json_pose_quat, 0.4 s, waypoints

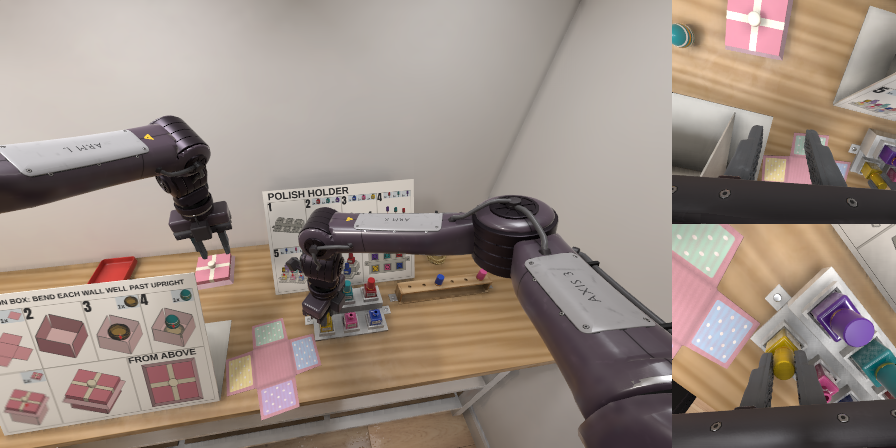R 486 -37 70, 1 0 -100, 79 -62 1, 20. L 610 206 214, 0 0 -100, 17 -99 0, 40. Base. Camera 141 -11 698, 73 -11 -68, -14 -99 0
{"right": {"position": [0.486, -0.037, 0.070], "rotation": [0.003, 0.900, 0.437, 0.001], "gripper": 0.020}, "left": {"position": [0.610, 0.206, 0.214], "rotation": [0.001, 0.996, 0.086, 0.001], "gripper": 0.040}, "base": [0.000, 0.000, 0.000]}

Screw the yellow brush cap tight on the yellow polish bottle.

{"right": {"position": [0.485, -0.036, 0.069], "rotation": [-0.001, 0.999, 0.039, 0.001], "gripper": 0.000}, "left": {"rotation": [0.000, 0.996, 0.086, 0.001]}}
